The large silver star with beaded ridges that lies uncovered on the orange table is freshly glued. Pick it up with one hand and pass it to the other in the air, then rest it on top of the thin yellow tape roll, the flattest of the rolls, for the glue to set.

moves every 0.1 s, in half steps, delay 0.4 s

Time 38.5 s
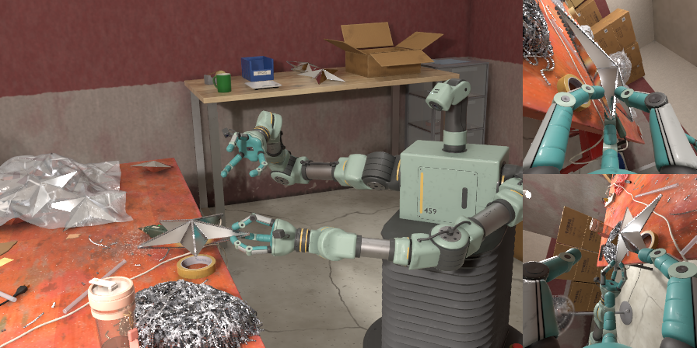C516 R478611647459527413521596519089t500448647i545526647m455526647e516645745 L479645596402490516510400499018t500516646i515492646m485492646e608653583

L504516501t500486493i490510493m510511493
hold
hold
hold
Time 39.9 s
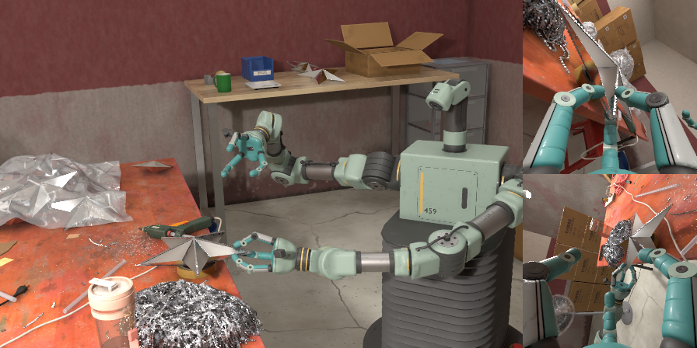C516 R478611647459527413521596519089t500448647i545526647m455526647e516645745 L479655596402490517510400499019t500517646i516493646m485492646e608656584

Lt500501500i501500500m499500500
Lt500502500i502499500m498499500
Lt500503500i503498500m497498500
Lt500504500i504498500m496498500
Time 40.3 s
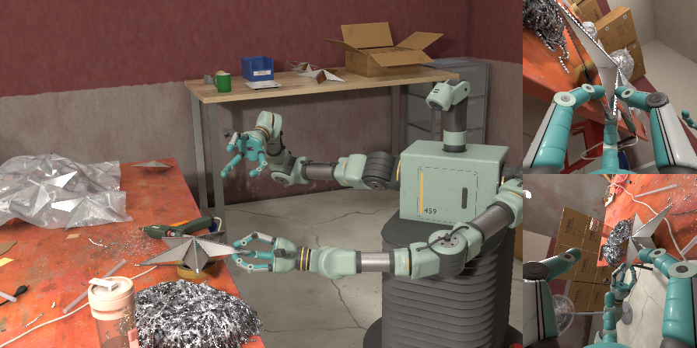C516 R478611647459527413521596519089t500448647i545526647m455526647e516645745 L479655596402490517510400499019t500517647i516492646m484492646e608656584

Lt500512499i510494500m490494500
Lt500519500i517489501m483490501
Lt500518500i516490501m484490501
Li511493500m489493500
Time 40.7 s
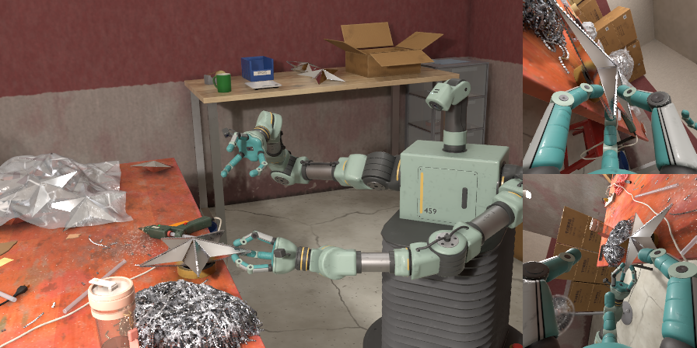C516 R478611647459527413521596519089t500448647i545526647m455526647e516645745 L479654596402490517510400499026t500521647i519491646m481490646e608656584

Lt500505500
hold
L506498501m499499500
L520498499
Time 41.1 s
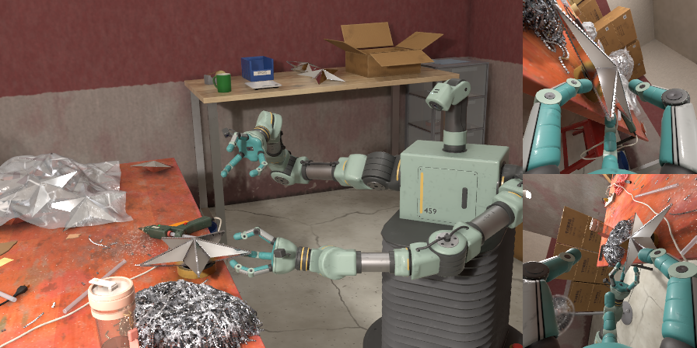C516 R478611647459527413521596519089t500448647i545526647m455526647e516645745 L479654596402490517510400499066t500541647i535480647m465480647e608656584

L538500496
L557498492
L575494489
L587476487e569572460
L593456486e569560460
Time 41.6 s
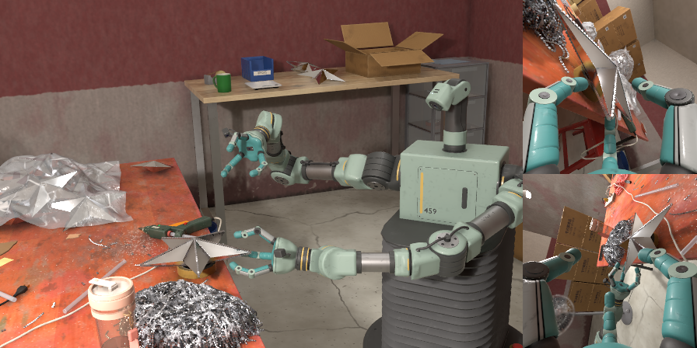C516 R478611647459527413521596519089t500448647i545526647m455526647e516645745 L480655596402490517510400499070t500543647i537479647m463479647e609658583

L587442487e561538461
L575440489e548522467
R502496502 L551456492e531508475
L530472496e516500486
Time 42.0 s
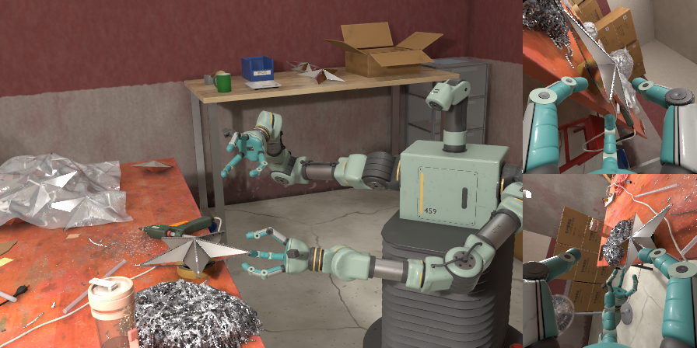C516 R478611647459527413521596519089t500448647i545526647m455526647e516646745 L491654594402490517510400499070t500543647i537479647m463479647e619670577

Le505498493
hold
L504496501
hold
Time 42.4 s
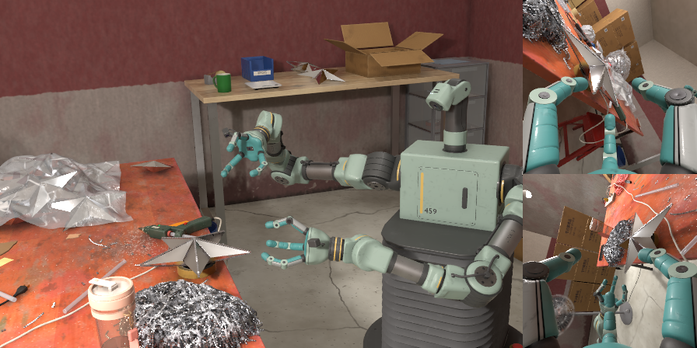C516 R478611647459527413521596519089t500448647i545526647m455526647e516646745 L501646593402490517510400499070t500543647i537479647m463479647e626673573

hold
hold
hold
hold
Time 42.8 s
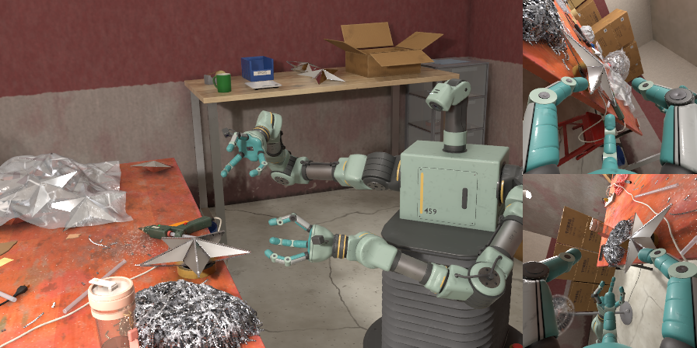C516 R478611647459527413521596519089t500448647i545526647m455526647e516646745 L502645592402490517510400499070t500543647i537479647m463479647e626673572

hold
hold
hold
hold
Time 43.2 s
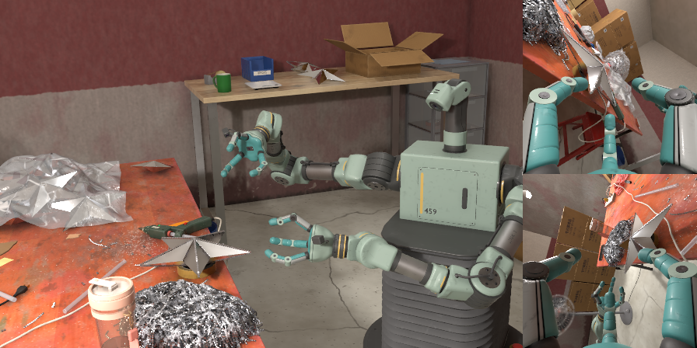C516 R478611647459527413521596519089t500448647i545526647m455526647e516646745 L502645592402490517510400499070t500543647i537479647m463479647e626673572

hold
hold
hold
hold
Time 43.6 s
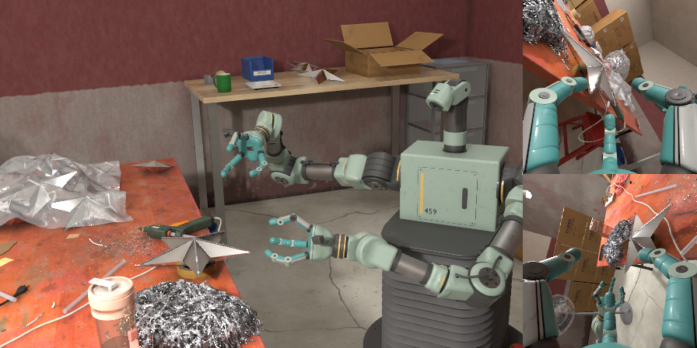C516 R478611647459527413521596519089t500448647i545526647m455526647e516646745 L502645592402490517510400499070t500543647i537479647m463479647e626673572

done
